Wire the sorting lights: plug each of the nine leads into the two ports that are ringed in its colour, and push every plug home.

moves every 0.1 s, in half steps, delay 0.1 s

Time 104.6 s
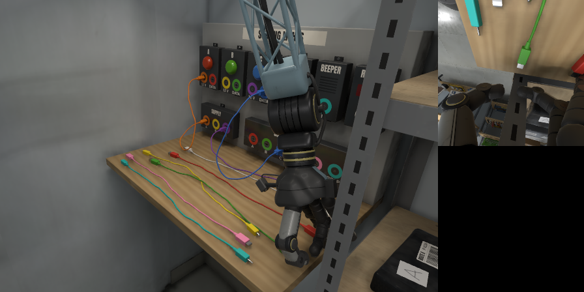C524 R545605349512591461574518565022t500476658i530625657m500522660r470623659e486437369

R487506491
R478504482
R472502475
R472502475i500497503
R478498480i500496504
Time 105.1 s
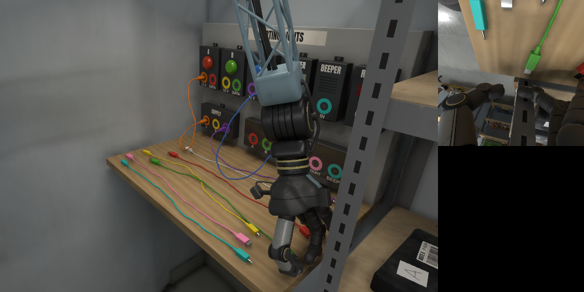C524 R541607346513591462574517565022t500476658i530627654m500522660r470623659e485438371

R491486491
R500470498i500495504
R506458503
R502458502i500501499e492466483
R500472502e495478487
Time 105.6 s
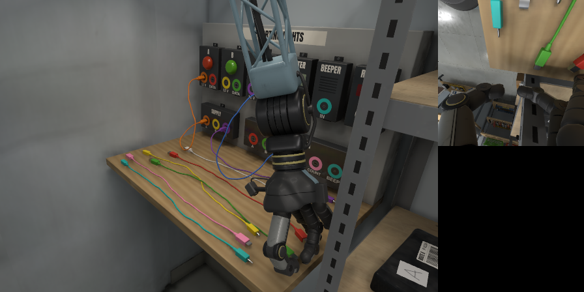C524 R539602344513591461574517565022t500476658i530622659m500522660r470623659e483433370

Re499492494
hold
hold
hold
R509488513502500496500
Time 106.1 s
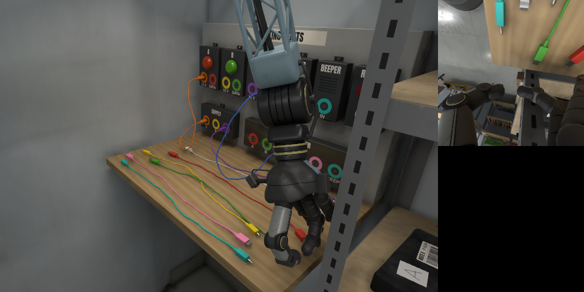C524 R539598344513591461574518565022t500476658i530625657m500522660r470623659e483430368

R517480530507500493500
R520478558507500493500
R520488580
R525498595
R529506595
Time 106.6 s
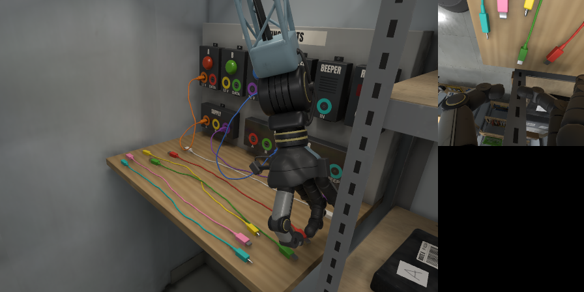C524 R543595354516592464574512566022t500476658i530624657m500522660r470623659e480428371

R538512588498500502500e514544519
R544518581495500506500e521556512
R537526554495500506500e521558510
R521530528498498504500e515546510
R507520509e508524505
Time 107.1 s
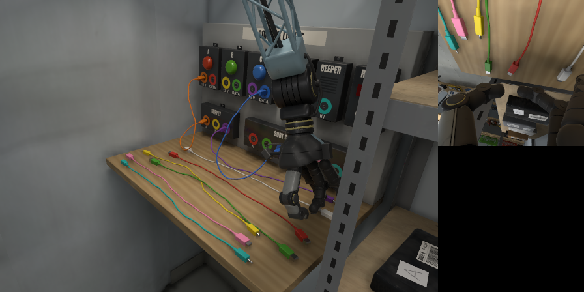C524 R552598375513591461574517565022t500476658i530624657m500522660r470623659e484439376

Re502506502
R500500498500500498500
hold
hold
hold
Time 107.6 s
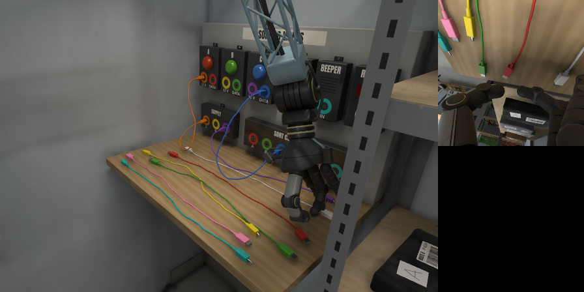C524 R553601376513591461574517565022t500476658i530624657m500522660r470623659e484442377

R494512501
R490524503500500502500
R492530503
R498526500
R493516491
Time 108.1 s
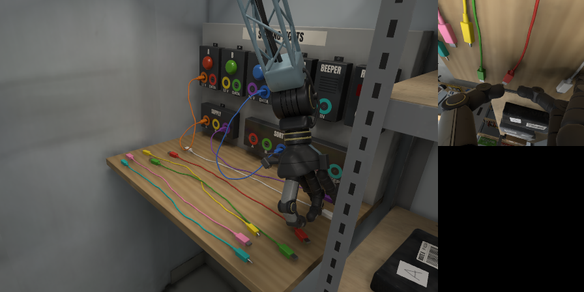C524 R552605376512591461574518565022t500476658i530624657m500522660r470623659e485445378

R481508484
R468504473
R459502466
R456500460
R456500460i500496504e494480495
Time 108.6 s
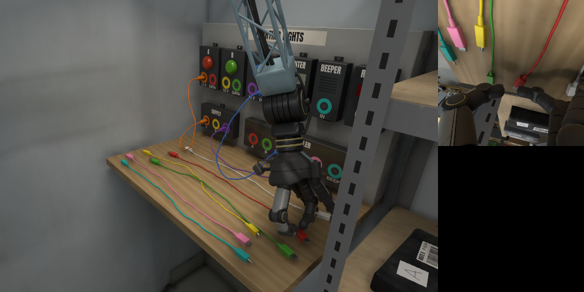C524 R545607371513592462574517566022t500476658i530628654m500522660r470623659e484443379

R463500464i500495504e497484494
R470498473i500496504e496488498
R485486487i500496504e494484497
R498472498i500495504e495478491
R506460503i500497502e493470487
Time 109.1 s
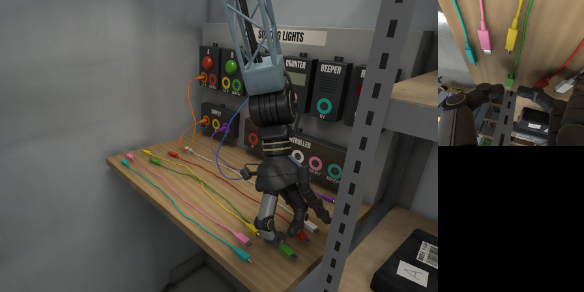C524 R538605364513591462574517566022t500476658i530624657m500522660r470623659e482438378

R504458502i500501499e491468487
R500472500i500503497e493478491
Re496490496
Ri500501499
hold
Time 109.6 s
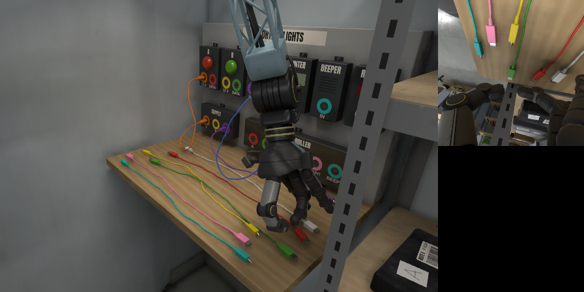C524 R539598365513591461574518565022t500476658i530624657m500522660r470623659e480432376

hold
R504484517504502498500
R504472537506506499500
R499466568506514497500
R493474590504518498500
R516490600500516498500
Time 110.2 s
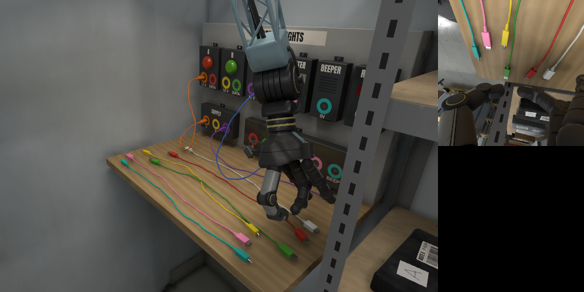C524 R539594371512592464577515562022t500476658i530625657m500522660r470623659e479429376

R545508595498514500500
R570526585496510504500
R575534572496508504500
R557536550498506502500
R534532527500504500500
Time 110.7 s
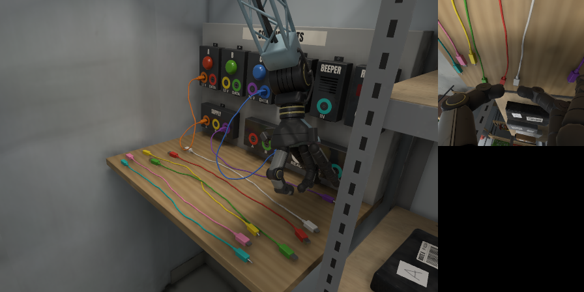C524 R551596394506592460583517553022t500476658i530625657m500522660r470623658e482445384

R513520509
hold
hold
R500500498
hold
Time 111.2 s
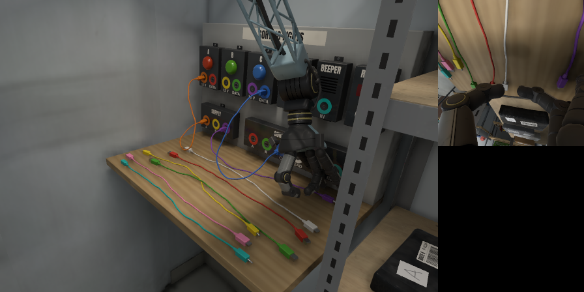C524 R555601398505592460584517551022t500476658i530625657m500522660r470623658e484453385

hold
hold
R496510500498500500500
R494522497
R496530500
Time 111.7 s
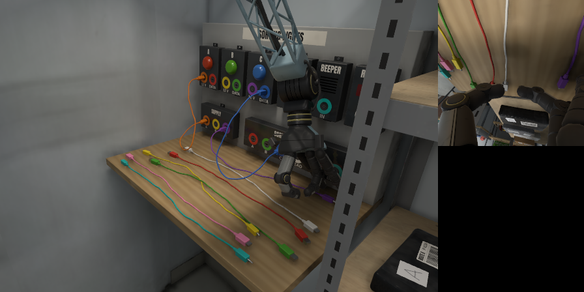C524 R555602398506591460584517551022t500476658i530625657m500522660r470623658e484453385

R498528498
R493516493
R481506484i500499501e501488494
R468502473i500498502e499476492
R460502462e495468491
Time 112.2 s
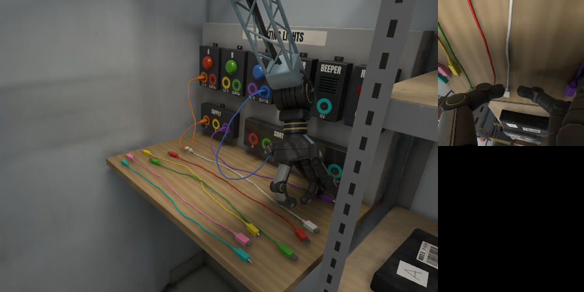C524 R552607396506591460584517551022t500476658i530627655m500522660r470623658e484455386

R452500457i500497503
R452500457i500496504
R452500459
R456500460i500496504
R459500464
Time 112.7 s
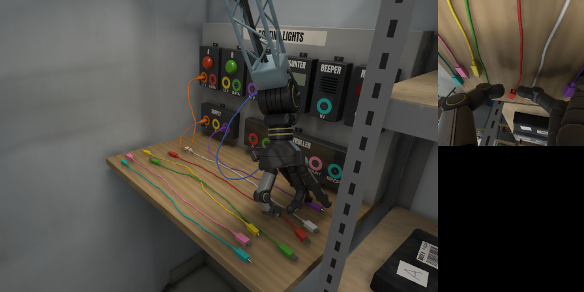C524 R541607385507592460584516551022t500476658i530626655m500522660r470623658e482446385

R468498473i500495504
R485486487
R500472498
R506460503498500502500i500500501
R504458502i500503498
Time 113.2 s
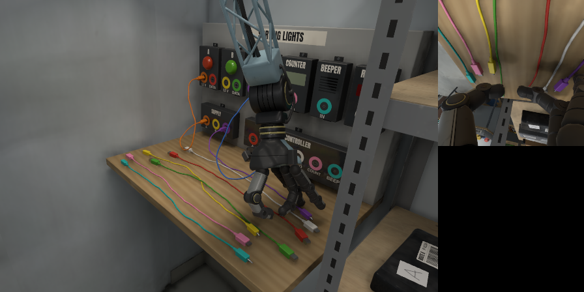C524 R536603381506591460584517551022t500476658i530621659m500522660r470623658e479440384

R500472500
hold
hold
hold
hold
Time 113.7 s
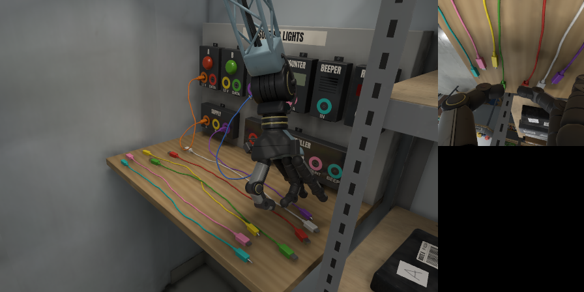C524 R536598381506591459584518551022t500476658i530625657m500522660r470623658e478436383

R506498503505496494500
R515498508509494489500
R541500530510494483500
R567508555510494481500e498522520
R579522572512494481500
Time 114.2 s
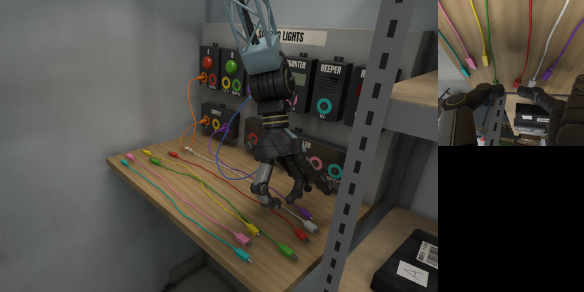C524 R542598385515592465583508555022t500476658i530625657m500522660r470623658e477435385

R574534567514496483500
R550540547511498487500
R524538524
R507526509
hold
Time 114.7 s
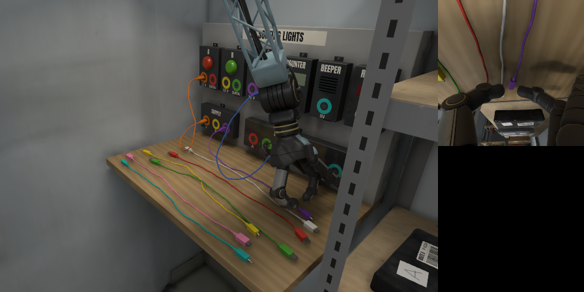C524 R555607397524593472582496557022t500476658i530625657m500522660r470623658e479446389

hold
hold
R509510507500504500500
R517520512500508500500
R513524509500508500500
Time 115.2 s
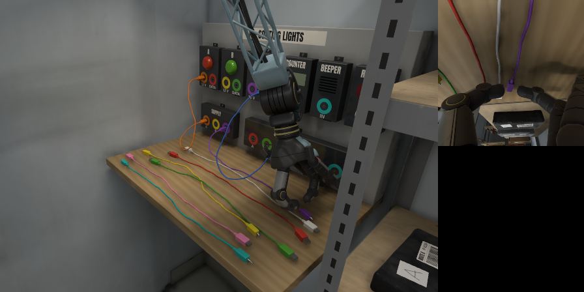C524 R556608398524593471583495555022t500476658i530625657m500522660r470623658e479448390

R506520503
R500516500
R498516500
hold
Ri500502498
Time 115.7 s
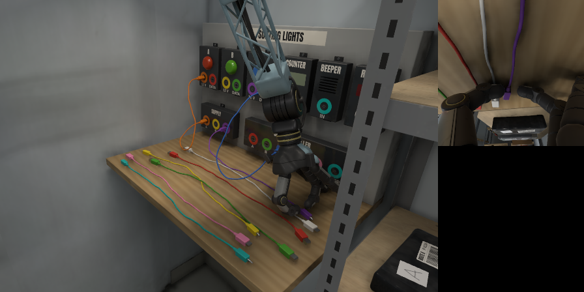C524 R558613399524593471585495553022t500476657i530625657m500522660r470623658e481454391

Rt500500501
hold
Ri500500499
hold
Rt500499502i500501499
R500502500i500504497
R500498500
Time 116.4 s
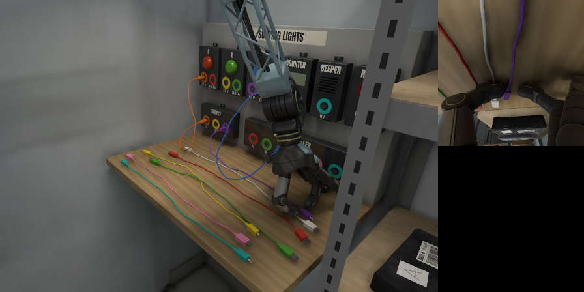C524 R558612399524593471585495553022t500476658i530623658m500522660r470623658e481454391

R500496496i500501499
R503496488
R503500486
R503508492i500499501
R500512498t500500499
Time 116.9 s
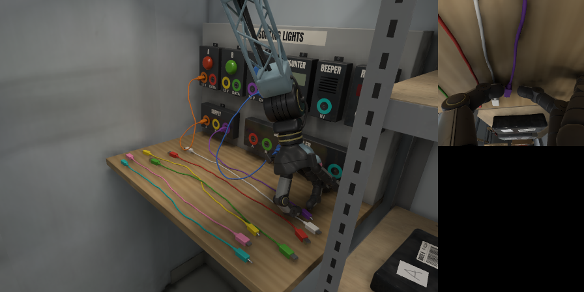C524 R558612397524593471585495553023t500476659i530625656m500522660r470623658e481453390

hold
hold
Rt500500501
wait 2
Rt500503501m500497500r500502498
Rt500504501m500495500
Rt500504501
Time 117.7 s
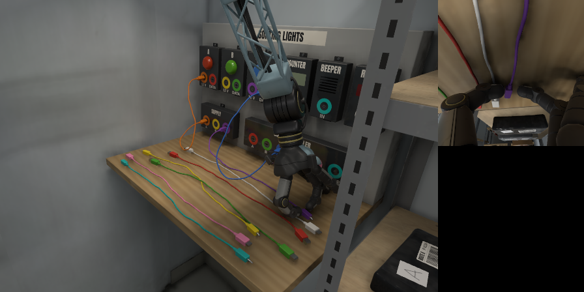C524 R558613397524593471585495553021t500476657i530625657m500521660r470623658e481454390

Rt500504501m500495500r500502498
Rm500495500
Rt500503500m500495500
Rt500503500m500499500
Rt500506497i500498502m500489494r500501499
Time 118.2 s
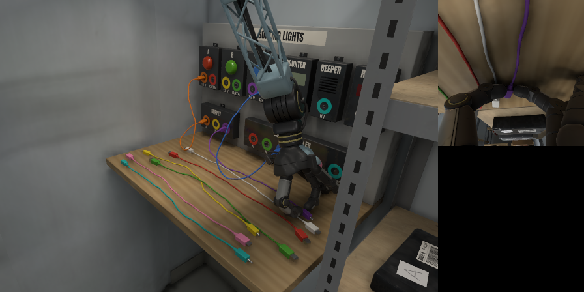C524 R558612397523593471585495553011t500480657i530625657m500514660r470622659e481454390

Rt500514493i500494505m500477486r500498502
Rt500519488i500492507m500469478r500494505
Rt500520489r500492506
Ri500493506r500492506
Ri500491507r500494504
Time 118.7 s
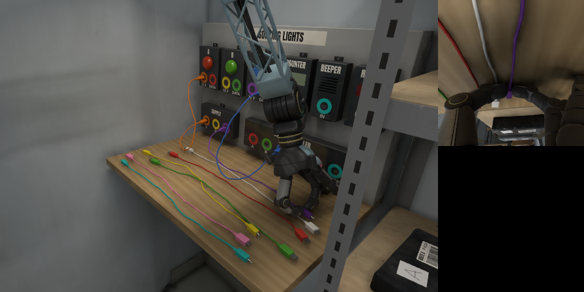C524 R558613397524593471585494553006t500482657i530623659m500511659r470615665e481454390

Rt500520488i500491507m500470478r500498501
hold
Ri500505495r500508495
Ri500509491r500508495
Ri500509491
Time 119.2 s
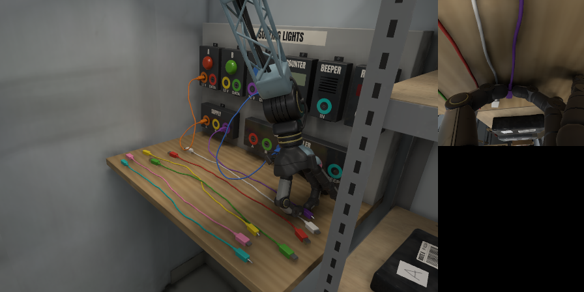C524 R558613397525593472585494553006t500482657i530622660m500512659r470605672e481454390

Ri500503497r500507495
Ri500498502r500508493
Ri500497504r500509493
Rr500507494
hold
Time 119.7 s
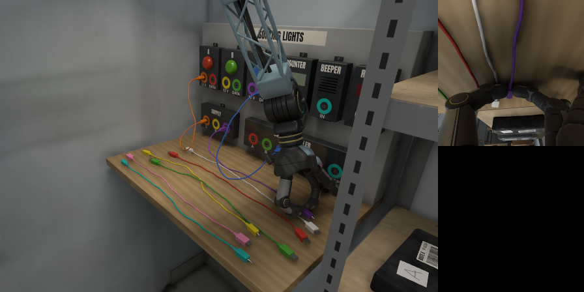C524 R558613397524593471585495553006t500482657i530627654m500512659r470615665e481454390

hold
hold
R492482495
R483456488502500498500
R466428479506500499500
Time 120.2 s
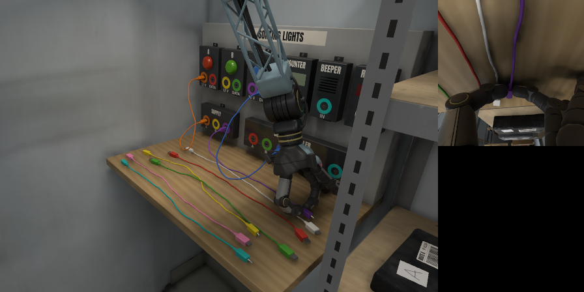C524 R557611397524593471585495553006t500482657i530626656m500512659r470618663e481453390

R447416467508498499500
R437412462510498497500
R433412461510500497500e454386473
R431412467510500497500
R431412469510500497500
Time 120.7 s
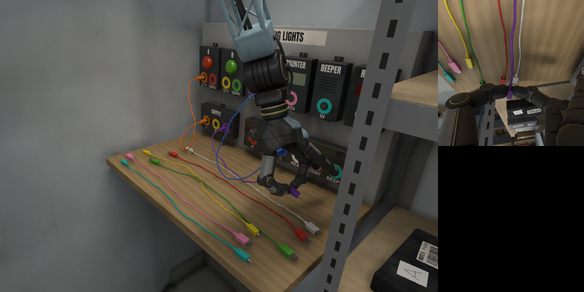C524 R543590389527594479584488553006t500482657i530626656m500512659r470618663e471427386

R432412477508494497500
R433408485504488498500
R436406496500480500500
R443404509496472502500
R451404525494466503500
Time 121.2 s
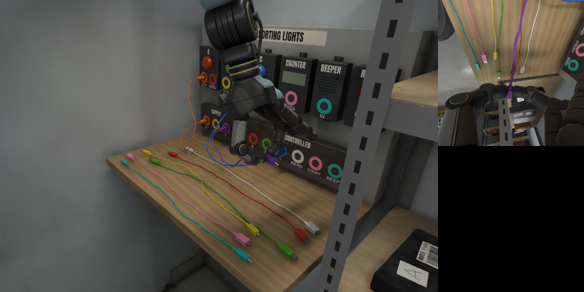C524 R527567385532594487577482561006t500482657i530626656m500512659r470618663e454402381

R462408540492464503500
R473414554490462503500
R480424564488462503500
R487432573490462503500
R493442576490462501500e490480475
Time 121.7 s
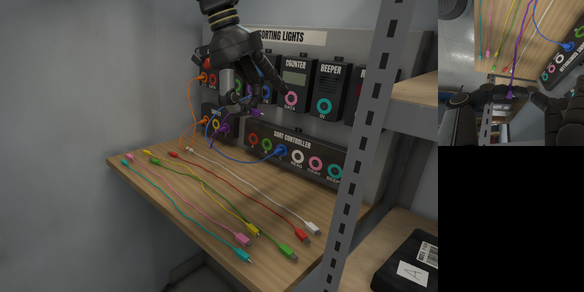C524 R518545397534594490553490584006t500482657i530626656m500512659r470618663e441385370

R496450578490462501500
R498458578488462501500
R498466580488462499500
R500472582490462499500
R500482580490462499500
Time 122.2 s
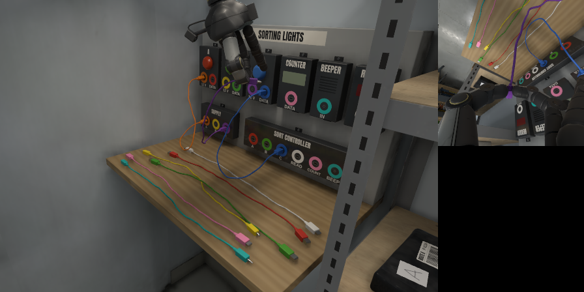C524 R517534417536593493522499597006t500482657i530626656m500512659r470618663e439383367

R502488579488464497500
R501498576488464495500
R497504576488462495500
R495514572488462497500
R497520570486464497500
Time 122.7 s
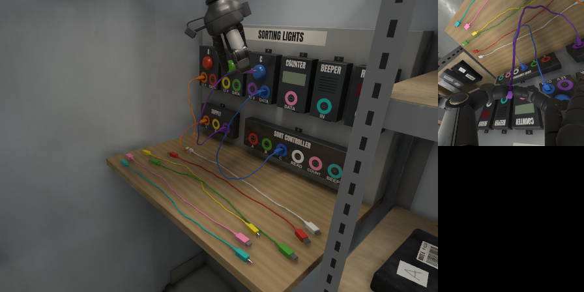C524 R518532437540591495489510599006t500482657i530626656m500512659r470618663e441387374

R497528568486464495500
R496532566484464494500
R496536562482466494500
R496540560482466494500
R498544560482466494500
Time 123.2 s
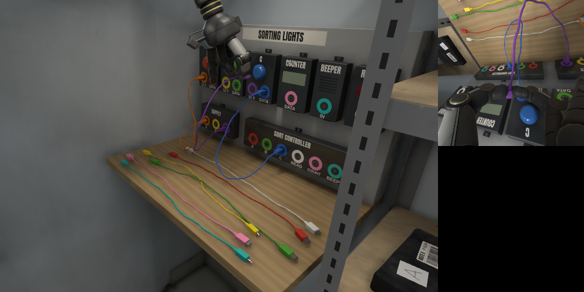C524 R517540454544589495461524589006t500482657i530626656m500512659r470618663e444396385

R500544558482466494500
R507546557483464492500e516552544
R513544553485466492500e514550540
R516532542490474495500
R517518530496484496500
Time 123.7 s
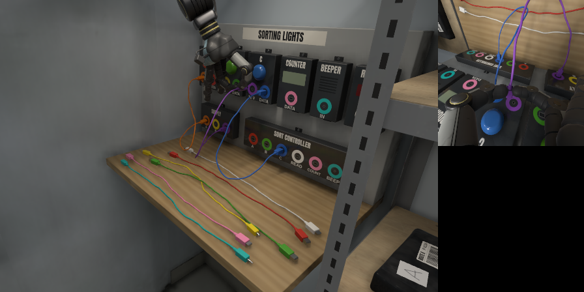C524 R519551468550586495438539568006t500482657i530626656m500512659r470618663e448409397

R511506515
R504502504
hold
hold
hold
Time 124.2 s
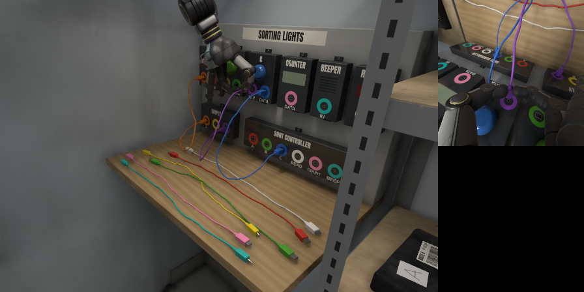C524 R521553471551586497436541565006t500482657i530626656m500512659r470618663e449412400

hold
hold
R502500500
R506500503500498500500
R508500505
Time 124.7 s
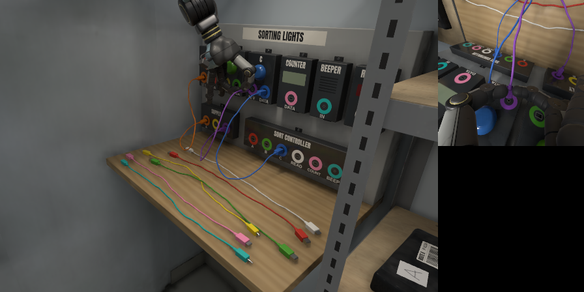C524 R521553472552586497436541565006t500482657i530626656m500512659r470618663e449412400

R507500507
R505500507
R507500507
R508500505
R509500507500498500500
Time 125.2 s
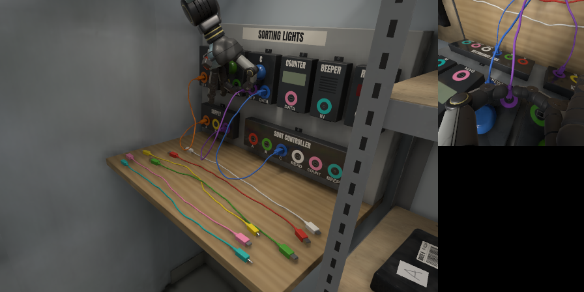C524 R523553473552586498435541564006t500482657i530626656m500512659r470618663e450414400

R507498507500494502500
R507498509498492502500
R509498509
R513500511500496502500
R513500511
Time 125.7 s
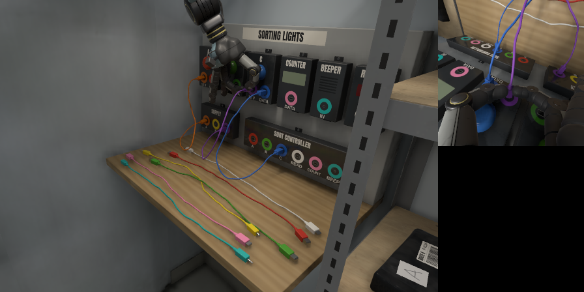C524 R525553475551586499432541561006t500483657i530626656m500512659r470618663e451415399

R515500513
R500502500
hold
hold
hold
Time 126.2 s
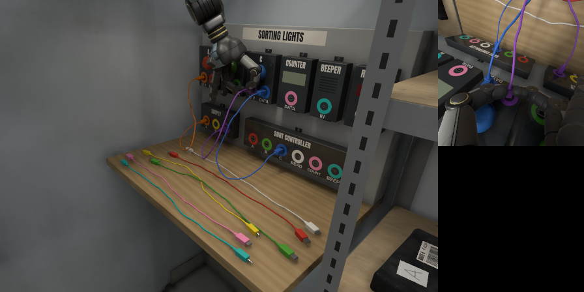C524 R525553475550586500432540561006t500483657i530626656m500512659r470618663e452415399

hold
hold
Rt500510494m500483490
R500500498t500500499m500499500r500501500
Rt500499500m500500501
Rm500500499
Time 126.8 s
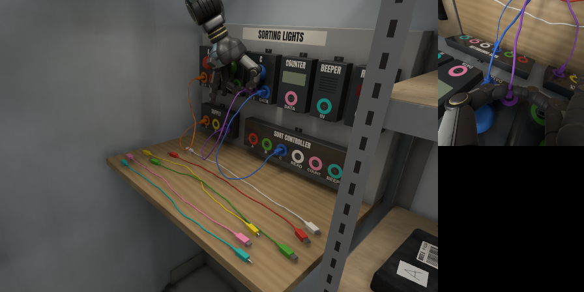C524 R525553475550587500431540561008t500481657i530626656m500513660r470618663e452415399

Rt500499500m500500499r500499501
R500498498m500500499r500501500
R493498493t500496499m500503499
R485498487t500495499
R482500482t500497500
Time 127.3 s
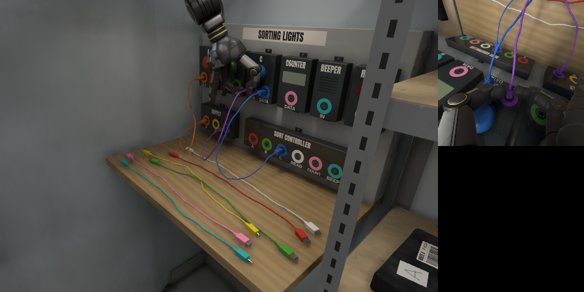C524 R524553474550587499431540561014t500479657i530626656m500516660r470617663e452414399

R481500484t500500501m500503501r500504497
R489500489t500502501r500506495
Ri500499501r500506495
Rr500504496
R500500500r500503497
